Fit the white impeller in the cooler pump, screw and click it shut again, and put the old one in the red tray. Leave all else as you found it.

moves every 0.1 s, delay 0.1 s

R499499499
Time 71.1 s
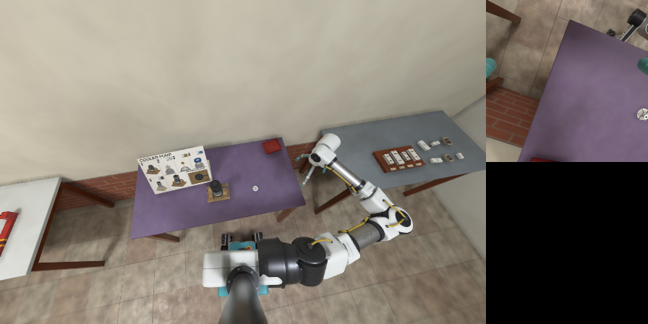C561 R595734356500600500400500497175t500404700i583548700m417548700e638672275

B500498504
B501492516
R499499499 B502484531
B503475546
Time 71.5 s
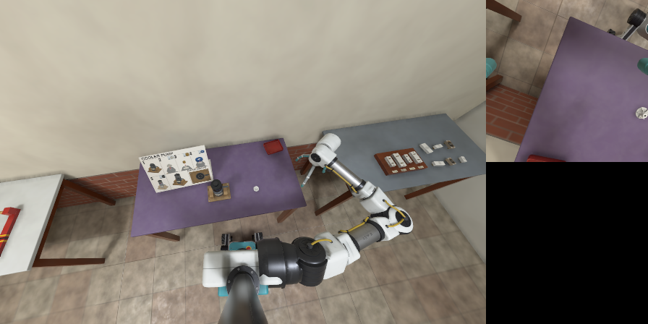C561 R597734356500600500400500496175t500404700i583548700m417548700e640672276

B504469559
B506464569
B506462574
B506461576
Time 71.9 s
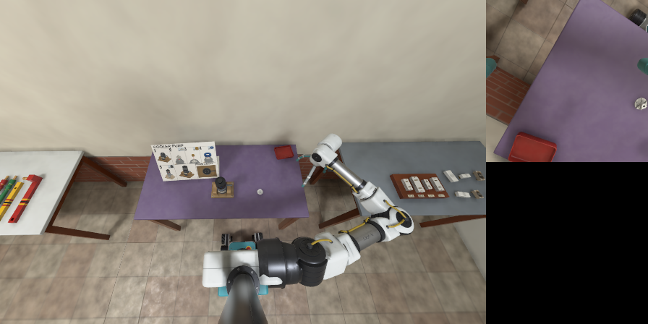C561 R597734356500600500400500497175t500404700i583548700m417548700e639672275

B506463574
B506466568
B505471558
B504477545
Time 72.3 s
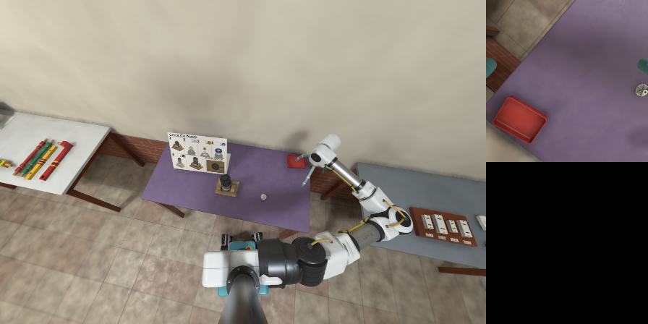C561 R594735356500600500400500497175t500404700i583548700m417548700e636672275

B502485530
B501493514
hold
hold
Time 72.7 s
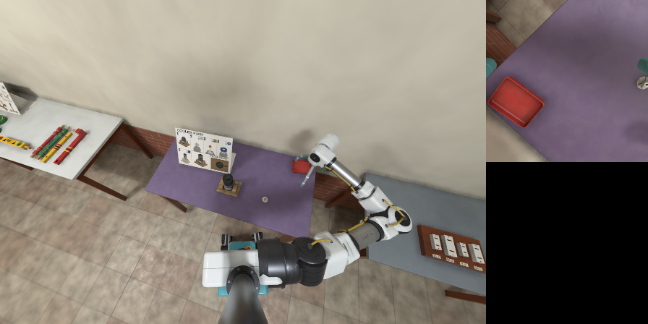C561 R593734356500600500400500497175t500404700i583548700m417548700e635672276

hold
hold
hold
hold
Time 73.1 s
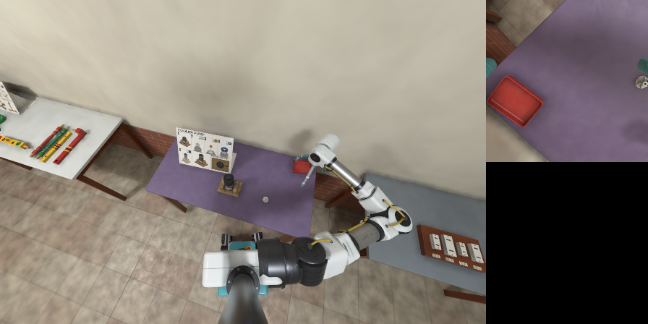C561 R595734356500600500400500496175t500404700i583548700m417548700e638672275

hold
hold
hold
R492498499500503500500t500502500i498499500m502499500
R484498499500507500500t500508500i493496500m507496500
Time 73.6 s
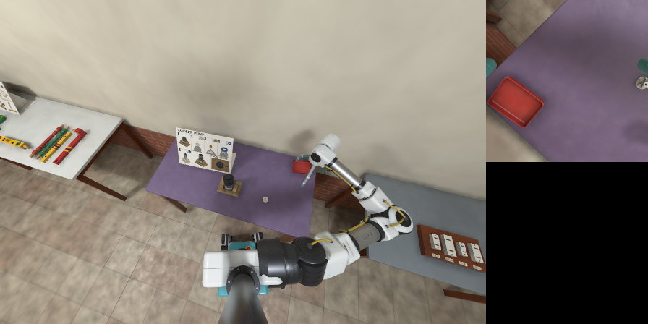C561 R595734356500600500400500497175t500404700i583548700m417548700e638672275

R470497500500510500500t500512500i490494500m510494500
R457496500500512500500t500511500i490495500m510495500
R443496501500514500500t500511500i491495500m509495500
R432496501500516500500t500511500i491495500m509495500
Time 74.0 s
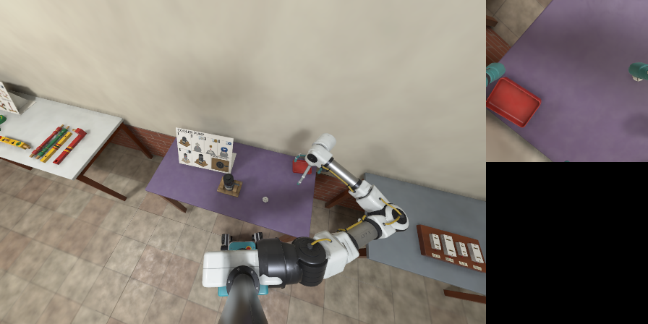C561 R586734356500600500400500507152t500417700i571541700m429541700e634675281

R424497501500517500500t500511500i491494500m509494500
R421498501500518500500t500511500i491494500m509494500e470513545
R419498501500519500500t500511500i491494500m510494500e469504547
R420498501500520500500t500511500i490495500m510495500e468495547
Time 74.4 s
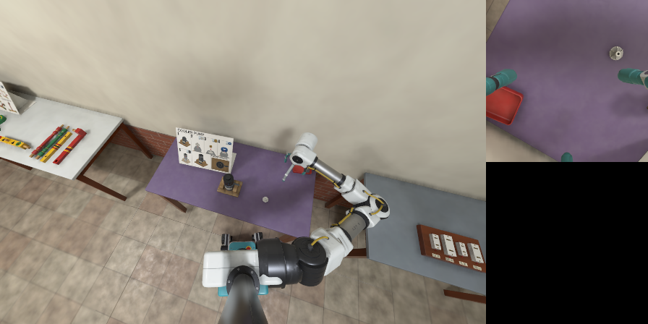C561 R564733357500600500403500524124t500432700i560534700m440534700e625681295

R419500501500521500500t500511500i490495500m510495500e465491548
R419501500500522500500t500511500i490495500m510494500e461493547
R420502500500522500500t500511500i490494500m510494500e458490546
R420503500501522500500t500512500i490494500m510494500e453495544
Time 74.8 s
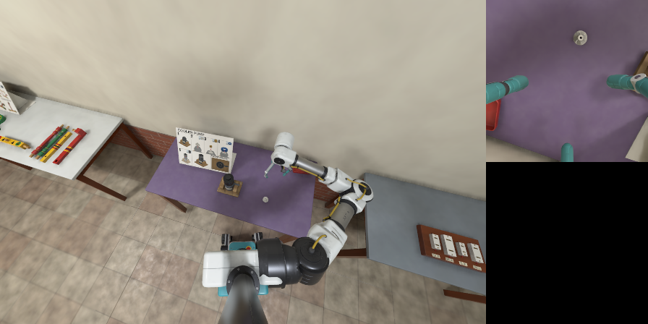C561 R541734357500600499411500545095t500447700i547528700m453527700e613679311

R420503501501522500500t500512500i490494500m510494500e449500541
R419505501501522501500t500512500i490494500m510494500e446499539
R420506501500522501500t500512500i490494500m511494500e444495537
R420506501500521501500t500505500i489494500m510494500e442497533
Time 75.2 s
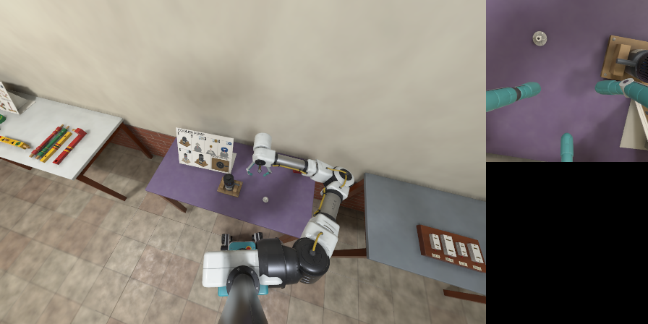C561 R517735358500600500423500564065t500463700i535520700m466520700e597678324

R423507501500520501500t500506500i495497500m505497500e439500529
R426507500501520500500t500501500i499499500
R433507500501519500500t500508498i493496498m507496498
R441507500501518500500t500502500i498499500m502499500
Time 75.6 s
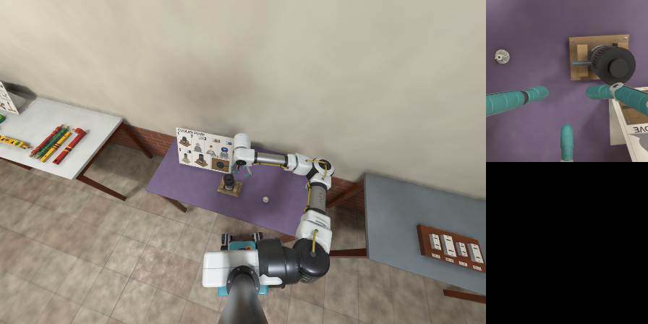C561 R494738358500600499439501579050t500469700i528516700m473516700e578678332

R451506499501517501500t500505499i494496499m506497499
R460505499501515501500t500498501i502501501m498501501
R470504499501514501500
R478502499500512500500
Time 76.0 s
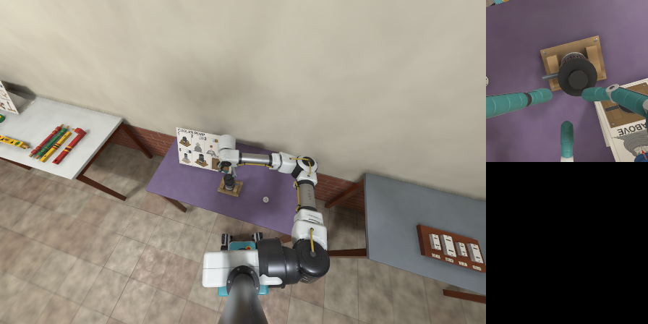C561 R480740359500600500454500589042t500472699i524513699m477513699e566680335

R487501499
hold
hold
hold
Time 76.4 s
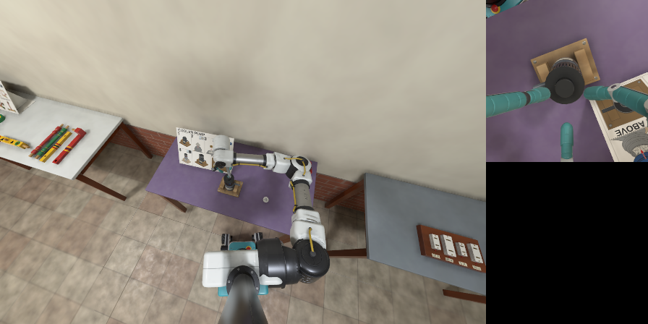C561 R476740359500600500462501592045t500471700i525514700m475514700e563681335

hold
hold
hold
R498499498
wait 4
R500505498
R501512498
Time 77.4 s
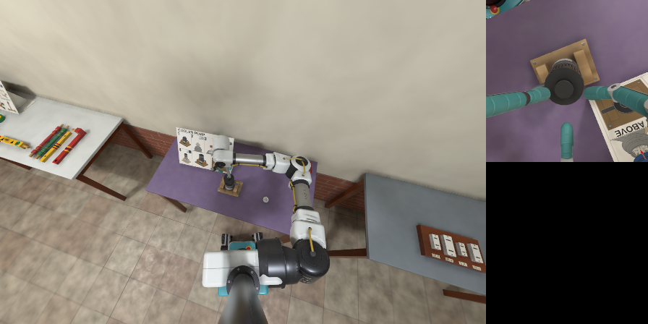C561 R476740359500600500462500592045t500471700i525514700m475514700e563681335

R502523497
R503531497
R502535497
R501533498
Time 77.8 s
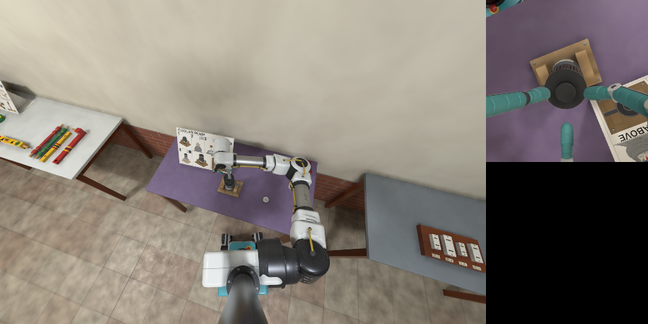C561 R476747358500600500462500592045t500471700i525514700m475514700e564685334

R500527498
R499519499
hold
R499505499
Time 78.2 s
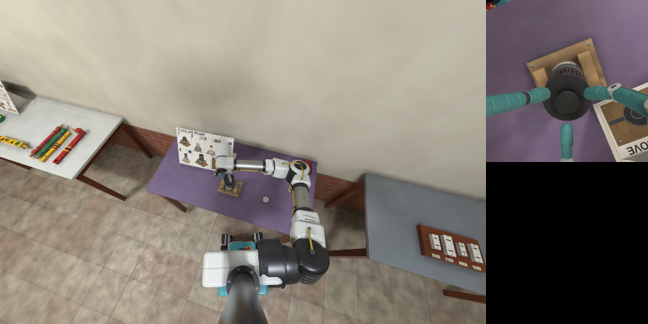C561 R477756358500600499462501592045t500471700i525514700m475514700e564689332

hold
hold
hold
hold
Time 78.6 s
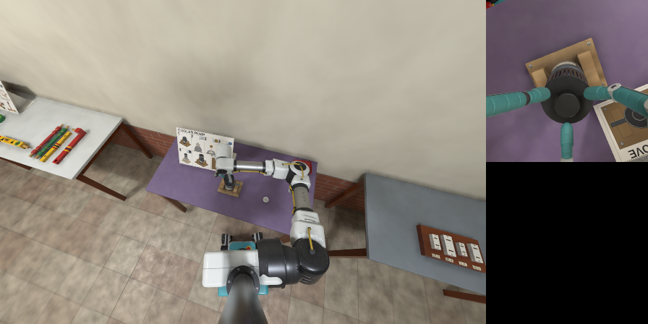C561 R477757358500600500462500592045t500471700i525514700m475514700e564689332

R499500499
R499501499
R499503499
R499504499
R499505499
R499505499
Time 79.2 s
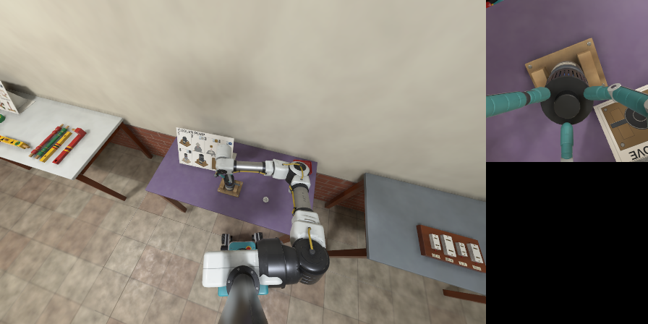C561 R477758358500600500462500592045t500471700i525514700m475514700e564690332

R499505499
R499505499
R500505499
R500505499
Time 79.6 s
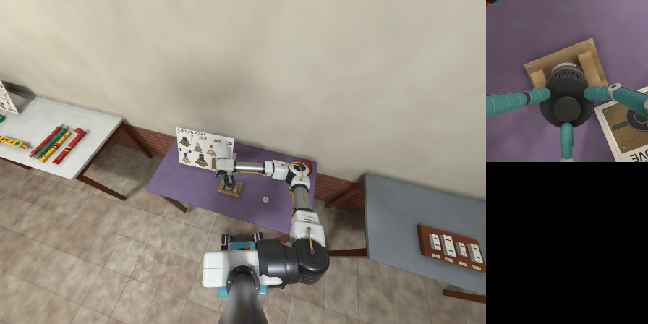C561 R477760358500600500462500592045t500471700i525514700m475514700e564691332

R500504499
R499504499
R499499499
Rm499501500
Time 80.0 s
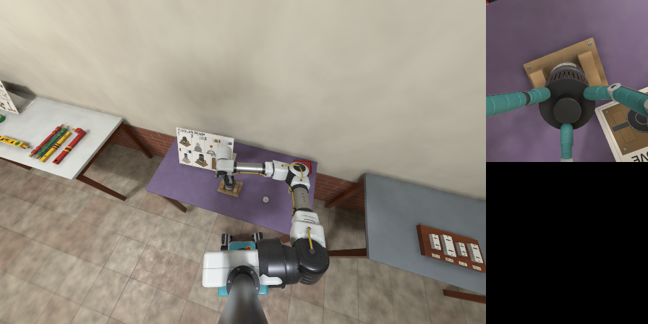C561 R477761358500600500462500592045t500471700i525514700m475514700e564691331

hold
Ri500501500
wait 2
R500498500t500502500i499499500m501499500
R501498501t500505500i496497500m504498500
Rt500505500
Rt500505500i496498500m504498500
Rt500505500i495498500m504497500
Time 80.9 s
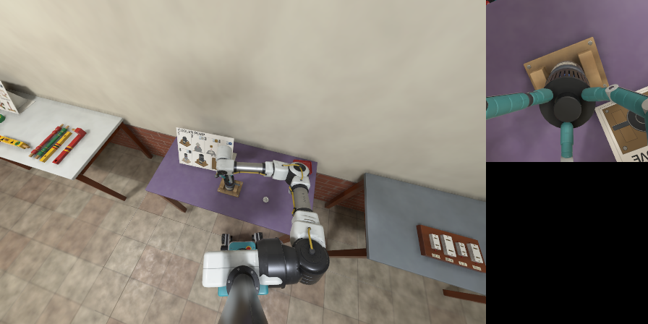C561 R477760358500600500462500592037t500476700i522512700m478513700e565691331

Rt500505500i496498500m504497500
Rt500505500i496497500m504498500
Rt500501500i500499500m505498500
Rt500510497i488493496m512493496
Rt500520492i475486489m524486489
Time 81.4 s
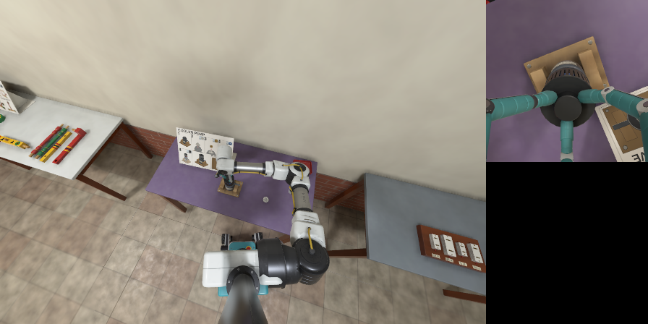C561 R477760358500600500462500592028t500480700i518510700m482510700e565691331

Rt500522492i473485489m525485489
Rt500519493i475486490m523487490
R499497499i476486490
R499494499m524487490
R499489499500501500500
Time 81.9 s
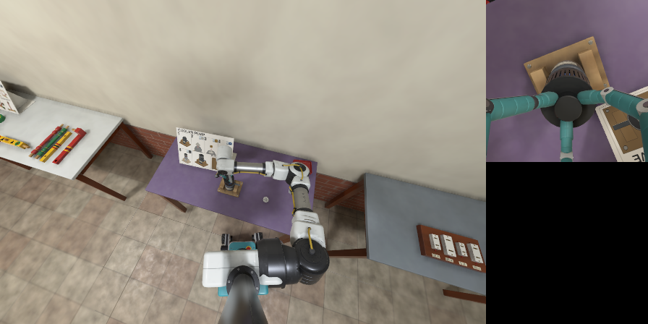C561 R477760358500600500462500592026t500482699i517510699m483510699e565691331

R499480499t500520493i474485489m525486489
R498471499501502500500t500522492i471483487m528484487
R493464496500503500500
R484461493500504500500
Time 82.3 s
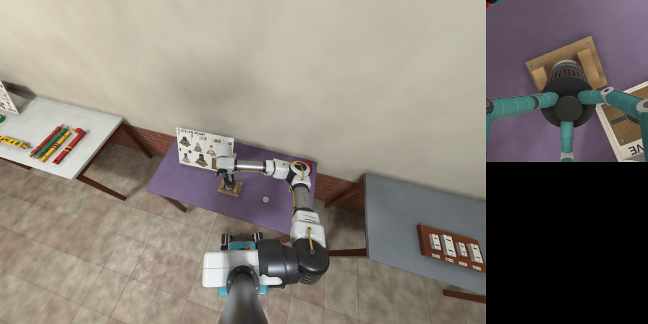C561 R477754358500600500464500593025t500483699i517510699m483510699e565688332

R467468486500505500500
R450482479500506500500
R438500474500506500500
R433513473500507500500e441506499
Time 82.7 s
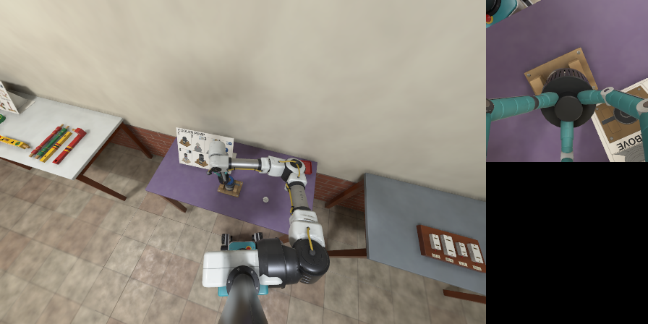C561 R465746354500600500469500595025t500483699i517510699m483510699e554686334

R435527473500507500500
R440537474500507500500
R447548477500506500500
R455555481501506500500t500523492i469482486m530483486
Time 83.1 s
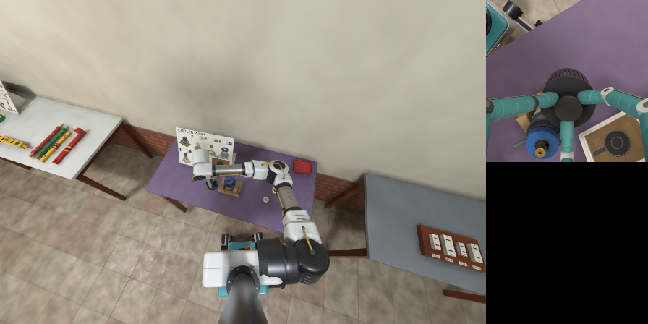C561 R447756346500600499476501597025t500483699i517510699m483510699e537691332

R466560485501506501500t500525491i465480484m533481484
R475560489501506501500
R484556492501506501500
R490551494500505501500
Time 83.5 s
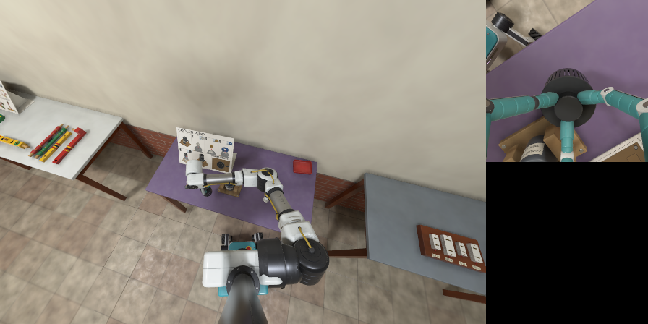C561 R438774343500600499482501598025t500483699i517510699m483510699e528699326

R494542496501504500500e492516489
R497533498501503501500
R499524499
R500517500500500500500t500519493i473485489m526485489
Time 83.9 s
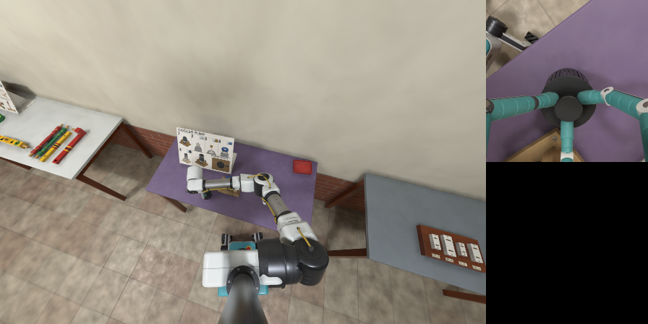C561 R437786342500600500486500599025t500483699i517510699m483510699e526704323

R500510499500500500500t500506498i491495497m509495497
R499505499t500499500i501500500m499500500
R499502499500501500500t500499500i501501500m499501500
Rt500499500i501501500m499501500
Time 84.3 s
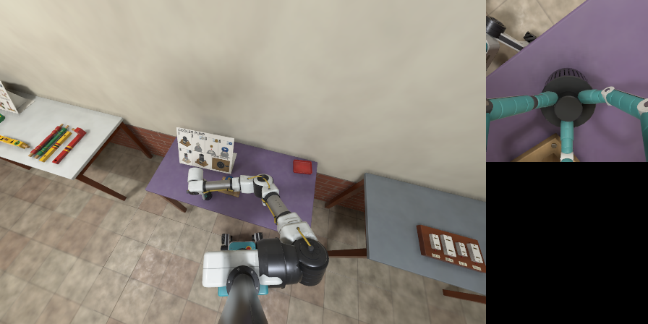C561 R437789342500600500486500599030t500481699i519511699m481511699e526705322

Rt500498500i501501500m499501500
Rt500494500i504502500m496502500
Rt500491500i506503500m494503500
hold
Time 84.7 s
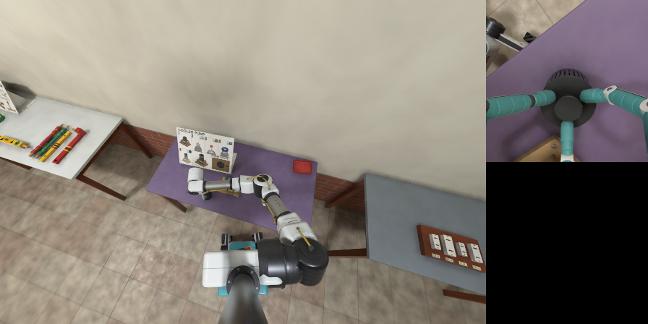C561 R437789342500600500487500599040t500474699i523513699m477513699e526705322

hold
R500493499500506500500t500499501
R500486499500513500500t500497501i503502500m497502500
R501475499500521500500t500491500i508504500m492504500
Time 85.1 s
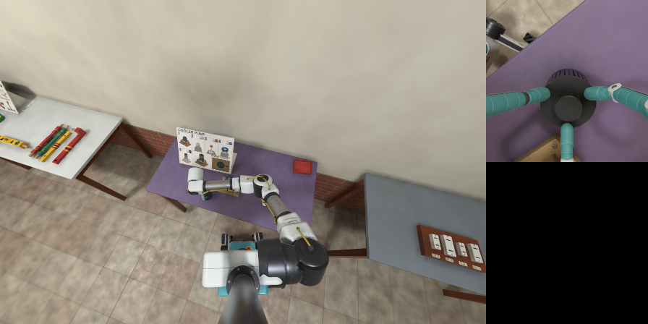C561 R437788342500600500491500600047t500470700i526515700m474515700e526705322

R503465500500527500500t500487500i511506500m489507500
R509453503500531500500m491505500e511492508
R517445507500534500500e518490510
R529444511500537499500e527489512
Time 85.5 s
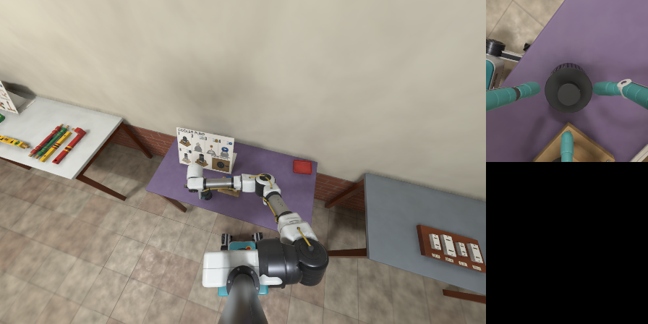C561 R439776343499600500521500598072t500457700i536521699m463521700e529703324

R540448515500539499500
R550456519500540499500
R557465523500541499500e550489512
R562475524500541499500e555489510
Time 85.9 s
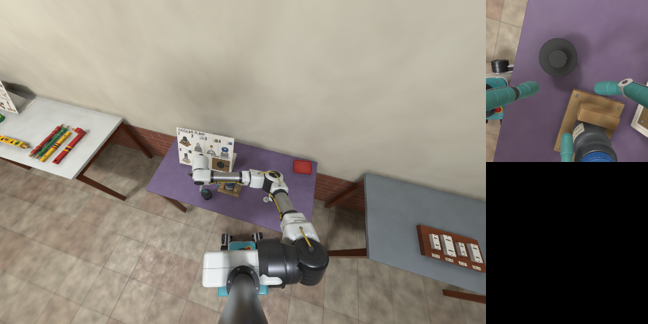C561 R452762348499600500558500581073t500457700i537521699m463521699e541702327

R563483525500540499500e555492506
R561493523500539500500e551501498
R555502521500537500500
R541515515500534500500
